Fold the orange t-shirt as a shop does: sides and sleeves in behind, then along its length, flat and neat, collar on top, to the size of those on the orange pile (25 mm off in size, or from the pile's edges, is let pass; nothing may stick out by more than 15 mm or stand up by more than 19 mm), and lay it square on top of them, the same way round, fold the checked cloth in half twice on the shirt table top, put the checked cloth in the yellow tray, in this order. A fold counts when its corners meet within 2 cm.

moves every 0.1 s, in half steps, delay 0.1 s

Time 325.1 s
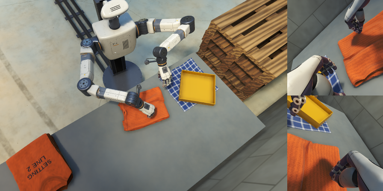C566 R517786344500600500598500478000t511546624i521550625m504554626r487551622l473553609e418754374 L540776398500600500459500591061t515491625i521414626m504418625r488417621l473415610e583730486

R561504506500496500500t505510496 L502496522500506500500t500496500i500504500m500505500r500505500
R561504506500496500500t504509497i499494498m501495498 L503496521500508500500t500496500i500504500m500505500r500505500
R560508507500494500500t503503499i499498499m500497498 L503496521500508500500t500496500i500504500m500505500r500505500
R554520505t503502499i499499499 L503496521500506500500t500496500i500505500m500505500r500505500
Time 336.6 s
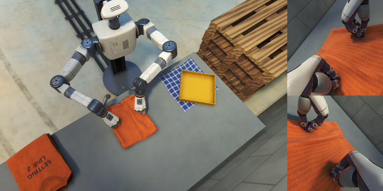C566 R459798329501600500586500449000t511547623i520548625m504554626r487548622l472550609e368763382 L497797351500600500501500600000t514457623i519450626m503452624r488453622l472412610e551742439

hold
L500502500
R500504500 L500504500
hold
R500506500 L502504499
L502504499
hold
L500504500
R500506500
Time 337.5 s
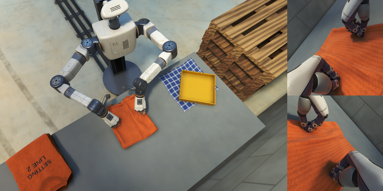C566 R459798329501600500586499449000t511547623i520548625m504554626r487547622l472549609e368763382 L497797351500600500501500600000t514457623i519450626m503452624r488453622l472412610e551742439

L500504500
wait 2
R501506502 L504504502
R506506506 L508506505
R513506511 L513506511
R521506516 L519504517
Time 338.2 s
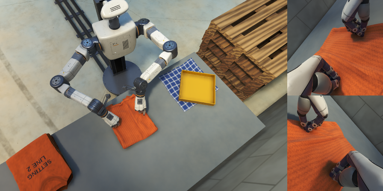C566 R459798329501600500586499449000t511547623i520548625m504554626r487547622l472549609e368763382 L498798351500600500501500600000t514457623i519450626m503452624r488453622l472412610e552742439

R526506520 L525504522
R530506524 L531506526
R534506526501500502500 L534506531
R538506529 L537504531
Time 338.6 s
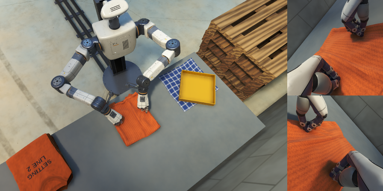C566 R464798333501600500586499449000t511547623i520548625m504554626r487547622l472549609e370763381 L503798356500600500501500600000t514457623i519450626m503452624r488453622l472412610e557742443

R538506529 L537506531
R535506528 L536506530
R535506528 L535506532
R538506529 L535506532
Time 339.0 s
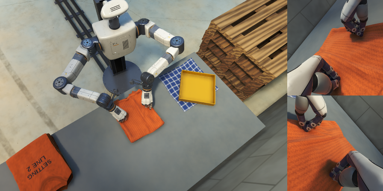C566 R471798339500600500586500449000t511547624i520548625m504553626r487547622l472549609e373763380 L509798363500600500501500600000t514457623i519450626m503452624r488453622l472412610e564742449

R538506529 L535506532
R537506527 L536506530
R535506528 L535506532
R534506531 L534506533
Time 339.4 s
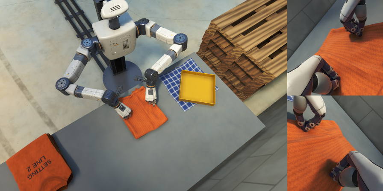C566 R478798345500600500586500449000t511547624i520548625m504553626r487547622l472549609e378763378 L516798369500600500501500600000t514457623i519450626m503452624r488453622l472412610e571742456

R531506533 L533506536502500499500
R529506534 L531506537
R530506536 L530506538
R528506535 L525506539
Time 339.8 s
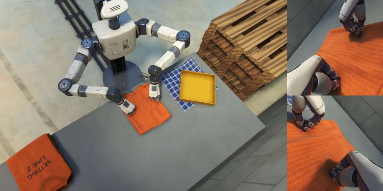C566 R484798351500600500586500449000t511547624i520548625m504554626r487547622l472549609e382763377 L522798376500600500501500600000t514457623i519450626m503452624r488453622l472412610e576743463

R522506538 L522506541
R516506539 L517504544
R511506542 L511504547
R508506544 L507506547
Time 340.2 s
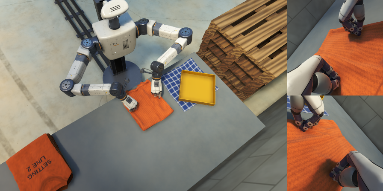C566 R488798359500600500586500449000t511547624i520548625m504554626r487547622l472549609e385763376 L526798385500600500501500600000t514457623i519450626m503452624r488453622l472412610e581744471

R503506540 L502506543
R497506534 L496504537
R493506527 L494506529
R493506520 L493506520
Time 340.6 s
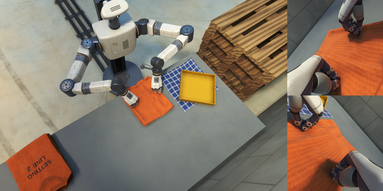C566 R488798366500600500586500449000t511547623i520548625m504554626r487547622l472549609e385763376 L526798393500600500501500600000t514457623i519449626m503452624r488453622l472412610e584744477

R494506513 L496506514
hold
R498506501501500502500 L499504503
hold
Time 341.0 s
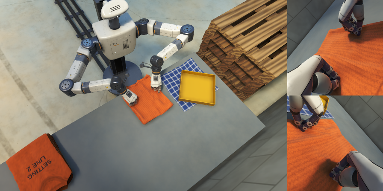C566 R487798369500600500586500449000t511547623i520548625m504554626r487547622l472549609e384763376 L525798395500600500501500600000t514457623i519449626m503452624r488453622l472412610e585744478

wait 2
R497506502 L498506504
R494506506 L493506509
R491506512 L490506515
R489506516 L488506519
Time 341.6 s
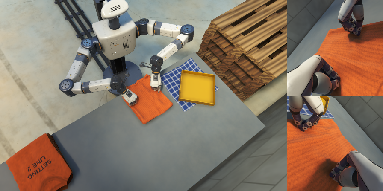C566 R487798369500600500586500449000t511547623i520548625m504554626r487547622l472549609e384763376 L524798395500600500501500600000t514457623i519450626m503452624r488453622l472412610e585744478

R484506521 L485506523
R482506525 L483504526
R480506526 L480504528m501503499
R480506526 L480506528
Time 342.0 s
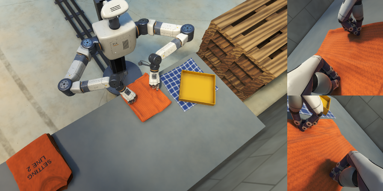C566 R484798373500600500586500449000t511547623i520548625m504554626r487547622l472549609e381763377 L521798400500600500501500600000t513457623i519450626m503453624r488453621l473412610e585744479

R484506524 L483506526
R486506520 L487504522
R490506515 L490504515
R492506510 L493504511
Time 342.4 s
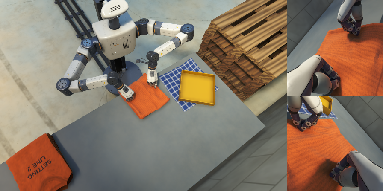C566 R481798378500600499586500449000t511547623i520548625m504554626r487547622l472549609e378763378 L518798405500600500501500600000t514457623i519449626m504453624r488453621l473412610e585744480

L495506508
hold
hold
R498506501
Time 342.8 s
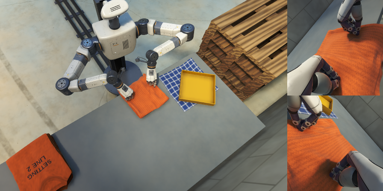C566 R480798379500600500586500449000t511547623i520548625m504554626r487547622l472549609e378763378 L517798406500600500501500600000t514457623i519449626m504453625r488453621l473412610e585744480

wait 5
R500494500 L500496500
R500482500 L500484500
R496468498 L500470500
R490454492499504498500 L501460502
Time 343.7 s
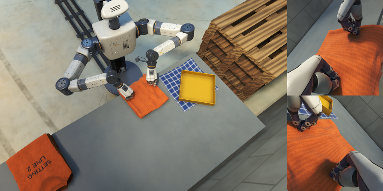C566 R480796379499600500586501449000t511547623i520548625m504554627r487547622l472549609e378763378 L517796406500600500501500600000t514457623i519449626m504453625r488453622l473412610e585743480

R475448482498508497500 L508454505497498499500
R461448470496514498500 L511454507496496500500t503486494
R449458461495518496500 L515464510496496500500
R442468457494520494500t505502499i500500499m501496498r500504500l500503500 L516474511495494499500
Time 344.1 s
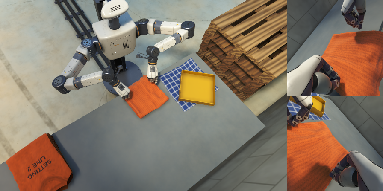C566 R474786374501600498582498443000t511547623i520548625m504554627r487547622l472549609e374759379 L519787407500600498499502600000t514457623i519450626m504453625r488453622l473412610e585740483

R439476455492522495500l500504500e443490529 L519480512495494499500t503486495i501510496m500501498r500496500e506492526
R439478455494522497500t505504498i500498499 L516482511495494499500i501509496e506490526
R439478452494522497500t505512495i499493498m500494497 L519482512496494500500t503486494
R439478452492522495500t505515494i499492497m500493496 L519482512496496500500m501502499
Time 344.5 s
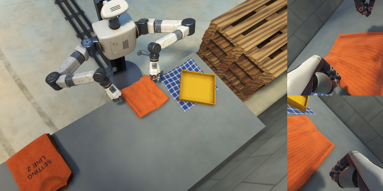C566 R462780365504600493573492432000t511546623i521549625m504554626r487551622l472553609e363757385 L522783410501600494495506600000t515456623i522449626m504452624r488450621l472412609e587738488

R438478453492522495500t505512495i499493497m500493497 L518482510496496500500i498510496
R439476455494522494500t505509497i500495498m501494498 L516480511495494499500
R440476454494522494500t505511496i500495498m501494497 L518480510495494499500
R440478454492522495500 L519482512495494499500
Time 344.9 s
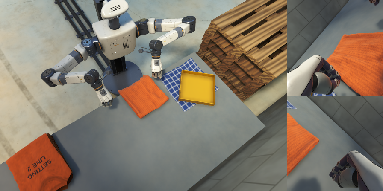C566 R450775355507599488561486422000t511547623i521548625m504554627r487551622l472553609e354757391 L526779412501600491491509599000t515455623i521448626m504451625r488449621l472412609e588738494

R440478454492522495500t505509497i499495498 L519484512496494500500
R439476455492522495500t505510496 L517482513496494500500
R439478455492522495500i499494498 L518480510495494499500
R441478456495522496500t505511496 L518480510495496499500
